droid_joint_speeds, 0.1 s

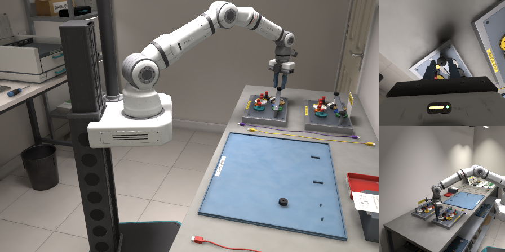R joints -27 59 57 0 64 167, 692 323 95, 0 0 -100, 64 -77 0, 31. Torso joints 552. Base. Camera 174 -1234 615, 5 91 -42, 100 -5 0

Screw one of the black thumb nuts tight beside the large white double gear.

[0.01, -0.01, -0.01, 0.02, 0.03, -1.45, 0.66, 0.000, 0.000, 0.000, 0.00]
